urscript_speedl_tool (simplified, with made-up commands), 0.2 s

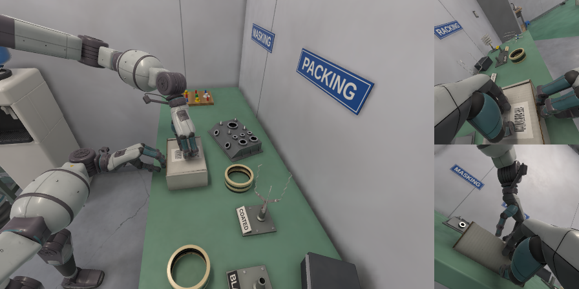R -213 552 554, 76 64 9, 64 -77 7, 20, tips 21 38 153, 30 78 154, 6 77 154. L -113 501 587, 1 100 0, -53 1 85, 26, tips 22 -35 153, 30 -81 154, 6 -81 154. Base. Camera 1400, 1 62 78, 100 -2 0

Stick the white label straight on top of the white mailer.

right: speedl(in_tool([0.000, 0.000, 0.000, 0.00, 0.00, 0.00]), a=5)
right: rq_move(209)
right: set_thumb([0.000, 0.000, 0.000])
right: set_index([0.000, 0.000, 0.000])
right: set_middle([0.000, 0.000, 0.000])
left: speedl(in_tool([0.057, 0.027, 0.007, 0.00, 0.00, 0.00]), a=5)
left: rq_move(215)
left: set_thumb([0.001, -0.034, -0.012])
left: set_index([0.000, 0.020, -0.005])
left: set_middle([0.000, 0.012, -0.006])
set_base([0.000, 0.000, 0.00])
